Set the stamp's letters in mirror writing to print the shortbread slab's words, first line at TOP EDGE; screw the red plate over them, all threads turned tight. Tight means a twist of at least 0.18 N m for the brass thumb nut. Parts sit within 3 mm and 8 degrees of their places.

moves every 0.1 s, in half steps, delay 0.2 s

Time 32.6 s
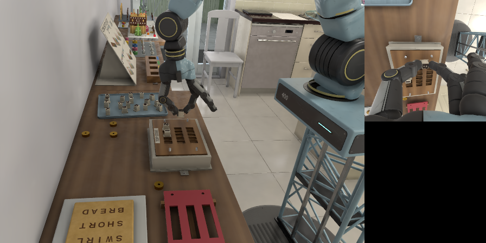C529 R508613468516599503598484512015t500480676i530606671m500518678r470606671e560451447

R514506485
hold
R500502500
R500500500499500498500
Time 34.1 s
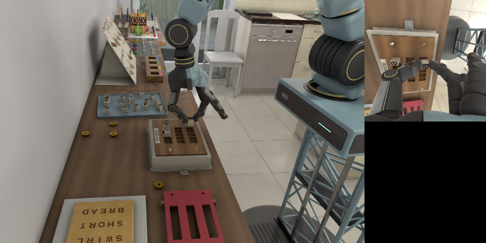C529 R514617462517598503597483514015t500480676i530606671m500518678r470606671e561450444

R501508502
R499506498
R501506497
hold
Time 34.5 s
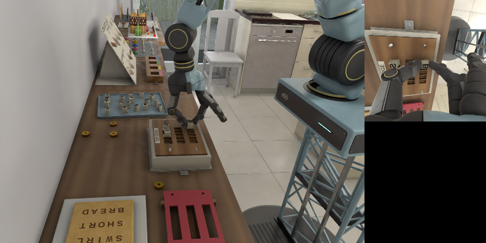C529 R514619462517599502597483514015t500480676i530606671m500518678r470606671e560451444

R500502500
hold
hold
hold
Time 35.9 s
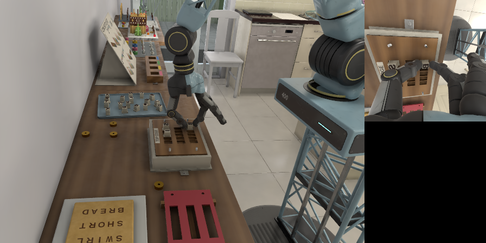C529 R514621462517599502598483514017t500480675i530606671m500520678r470606671e559452444

R500488500t500494501
R498480501500498500500t500495501
R494470506500490500500t500499500i500507495r500507495
R490468511500478500500t500501500i500513491r500513491
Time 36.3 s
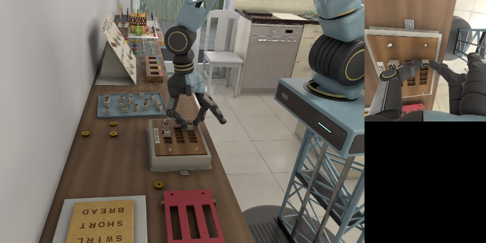C529 R514620462517599502598483514022t500476676i530606671m500521678r470606671e559451444

R477476523500454500500i500514490r500514490
R464492533500432500500i500511491r500511491
R456500543500416500500i500506494r500506494
R452500548501408502500i500504496r500504496
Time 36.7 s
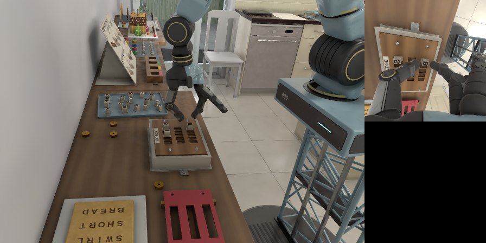C529 R511614464516599505594483531023t500475676i530618663m500522678r470618663e563449446

R453498549501404502500i500503497r500503497
R452500548501404502500i500503497r500503497e492502545
R452500548499406503500e492500552
R453498549499408503500i500503497r500503497e494500552
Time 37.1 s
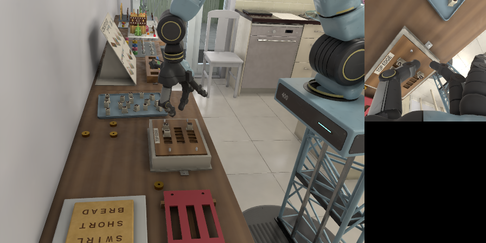C529 R502614474510599513556484581023t500476676i530619662m500522678r470619662e560450451

R454498548500410500500i500503497r500503497e495502554
R455500546500412500500e497504560
R457500545498416501500i500505496
R460498543498422501500r500506495
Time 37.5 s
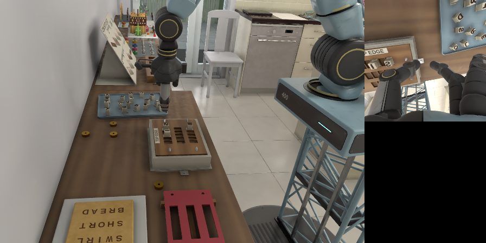C529 R490614485499599515485485598023t500476676i530616664m500522678r470616664e558451465

R463498539500426500500r500506495
R464500538500428500500i500505496
R464500538500428500500i500504496r500505496
R464500541498428501500r500505496
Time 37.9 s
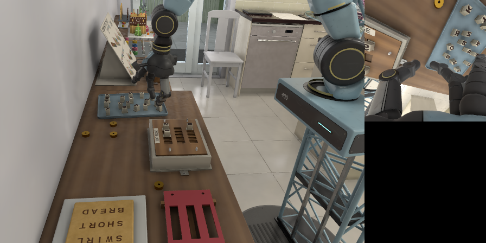C529 R483614492492599512440486579023t500476676i530620661m500522678r470617664e557452475

R463500539498428501500i500504496r500505496e505520590
R464500541500430500500i500503497r500504496e505526593
R462500542500428500500r500503497
R459500541500422500500
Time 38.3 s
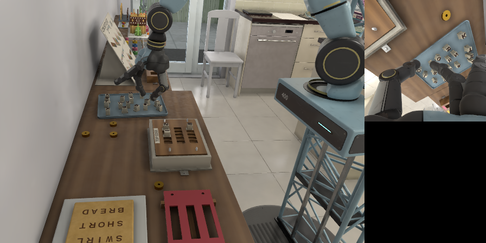C529 R475614500487599506409486538023t500476676i530621661m500522678r470622660e557455491

R459500544499420498500i500503497
R457500545499418498500
R457500545499416498500i500503497
R457502545500416500500i500503497
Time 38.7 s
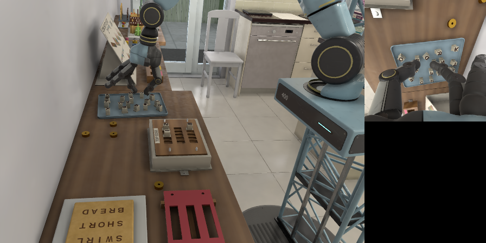C529 R466614510487599497403487478023t500476676i530620662m500522678r470624657e558466516

R456502543500416500500i500503497e492570587
R454508544500416500500i500506494e486580581
R453516547500414500500e478586572
R454532544502418499500e470590558
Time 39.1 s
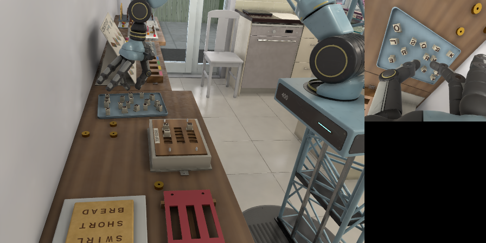C529 R457614519492599490434487426023t500476676i530617663m500522678r470624657e556480534

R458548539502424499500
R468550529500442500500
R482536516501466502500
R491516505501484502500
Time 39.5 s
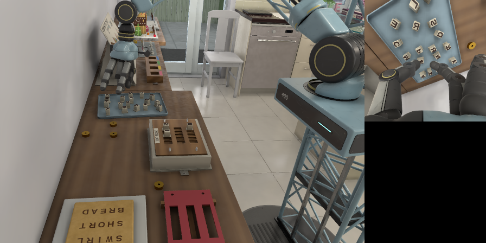C529 R449620527498599488479487403023t500476676i530619662m500522678r470624657e551495542

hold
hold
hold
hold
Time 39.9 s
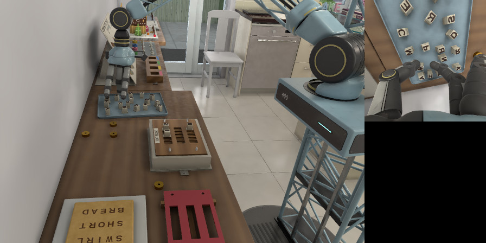C529 R446625529500599487496487401023t500476676i530619662m500522678r470624657e548502545

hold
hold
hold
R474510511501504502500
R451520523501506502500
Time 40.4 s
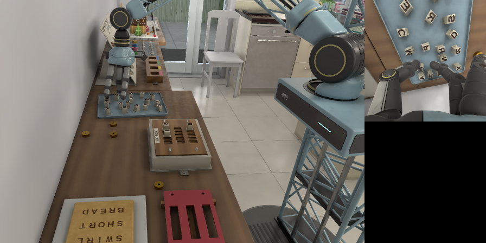C529 R446625529500599487495487401023t500476676i530619662m500522678r470624657e548501545

R458528519
R484526508
R501518502
R502512499
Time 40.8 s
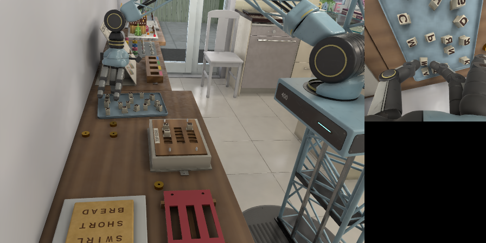C529 R439628532499599487493487401023t500476676i530619662m500522678r470624657e543507544

hold
hold
R500500500
hold
